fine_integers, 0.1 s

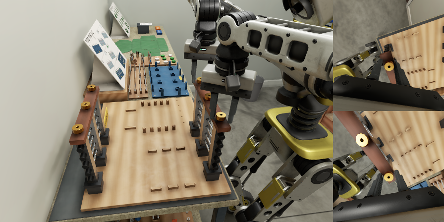R 350 -36 1102, 0 0 -100, 94 -34 0, 34. L 349 167 1102, 0 0 -100, 86 -52 0, 34. Base. Camera 538 584 1419, -10 -82 -57, -99 12 -1
35033,-3603,110220,25669,18095,73,3377,34896,16738,110152,-27353,-15415,-16,3358,0,0,0

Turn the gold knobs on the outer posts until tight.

35064,-3609,110246,20637,23682,88,3377,34908,16726,110157,-25747,-17974,-10,3358,-1,2,0
